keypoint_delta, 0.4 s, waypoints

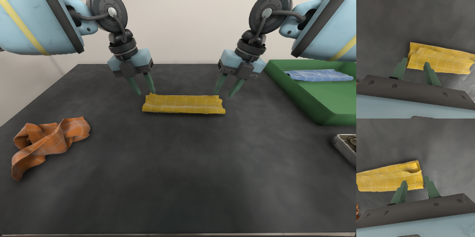R 158 247 339, -19 98 1, 98 19 -3, 44. L -115 247 347, 20 98 0, 98 -20 -3, 44. Base. Head 0 49. Camera 312, 0 75 66, 100 0 0

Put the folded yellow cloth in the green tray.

R490548498508503499509498501 L503549494494503501493499499 B500500500 E500499
